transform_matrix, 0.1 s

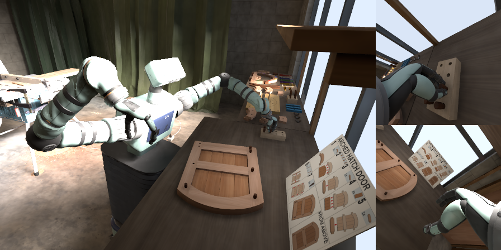R 401 -385 347, 0 0 -100, 96 29 0, 59, tips 12 3 104, 18 75 105, 3 75 105. L 584 512 52, 0 0 -100, -50 -86 0, 6, tips 13 -29 104, 20 -49 106, 5 -45 105. Base. Camera 805 -761 641, -49 76 -43, 83 55 1
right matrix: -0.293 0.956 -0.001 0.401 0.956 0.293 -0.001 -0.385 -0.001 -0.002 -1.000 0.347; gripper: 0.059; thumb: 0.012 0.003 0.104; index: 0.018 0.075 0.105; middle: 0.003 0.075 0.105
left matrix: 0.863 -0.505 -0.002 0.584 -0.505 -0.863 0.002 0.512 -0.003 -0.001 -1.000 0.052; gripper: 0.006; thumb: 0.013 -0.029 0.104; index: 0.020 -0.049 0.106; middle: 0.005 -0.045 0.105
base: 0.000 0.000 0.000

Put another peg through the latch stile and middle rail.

right matrix: -0.293 0.956 -0.002 0.401 0.956 0.293 -0.001 -0.385 0.000 -0.002 -1.000 0.347; gripper: 0.058; thumb: 0.013 0.003 0.104
left matrix: 0.863 -0.505 -0.002 0.584 -0.505 -0.863 0.002 0.512 -0.003 0.000 -1.000 0.052; gripper: 0.000; thumb: 0.014 -0.034 0.102; index: 0.019 -0.044 0.104; middle: 0.005 -0.043 0.104
